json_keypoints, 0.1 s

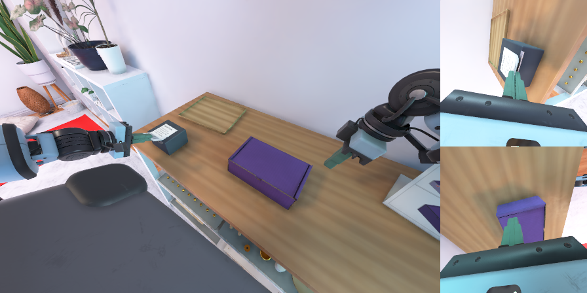R 561 -62 160, -4 18 -98, -100 8 5, 0. L 382 507 95, 87 -6 -49, -49 2 -87, 0. Base. Head 34 46. Camera 194 46 472, 57 39 -72, 56 -83 0
{"right": {"points": [565.8, -84.6, 277.5, 571.0, -63.2, 159.1, 551.1, -61.7, 160.2]}, "left": {"points": [277.7, 514.0, 154.6, 376.8, 507.3, 86.6, 386.8, 506.9, 104.0]}, "base": [0.0, 0.0, 0.000], "head": [0.600, 0.801]}

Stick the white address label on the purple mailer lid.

{"right": {"points": [565.7, -84.5, 277.9, 571.2, -63.1, 159.6, 550.9, -61.6, 160.7]}, "left": {"points": [279.9, 513.8, 183.0, 378.1, 507.3, 113.6, 388.2, 507.0, 130.9]}, "base": [0.0, 0.2, 0.000], "head": [0.598, 0.800]}
